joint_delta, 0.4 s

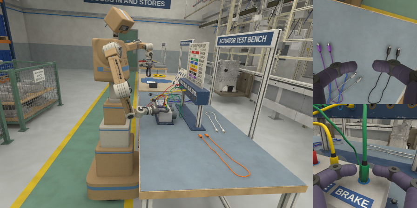R joints 23 44 -100 79 66 7 149, 425 -250 109, 90 43 -2, 43 -90 -1, 22, tips 0 -20 130, 0 19 130. L joints 113 61 -110 127 -83 9 82, 303 361 239, 0 0 -100, -29 96 0, 22, tips 0 19 130, 0 -19 131. Torso joints 594. Base. Camera 210 -1471 550, 10 94 -32, 99 -9 5

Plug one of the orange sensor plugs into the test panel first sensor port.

R470615486646506524403499t500500500i500500500 L499500500500500499500500t500500500i500499500 B500500500
